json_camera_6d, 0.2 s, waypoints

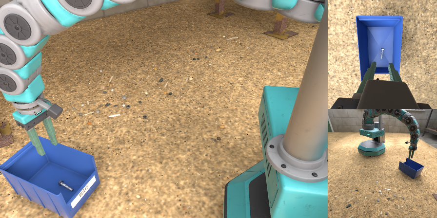R -321 101 702, -1 78 63, 51 -54 67, 32. Camera 680, -5 -80 -60
{"arm": {"position": [-0.321, 0.101, 0.702], "rotation": [-0.860, -0.327, 0.392, 0.510, -0.537, 0.672], "gripper": 0.032}}

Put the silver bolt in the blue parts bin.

{"done": true}
